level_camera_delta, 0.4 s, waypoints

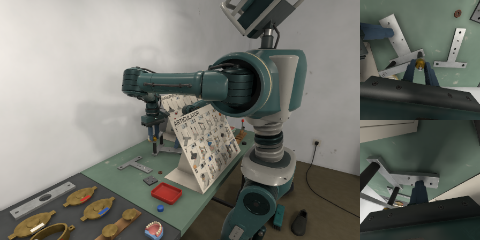R -25 478 973, -34 84 -43, 94 31 -14, 0. L -136 406 934, 1 100 -1, -72 0 -70, 24. Base. Camera 510, 0 32 95, 100 1 0

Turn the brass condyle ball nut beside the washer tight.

R500509500501500499500 L499501500500521500476 B500500500
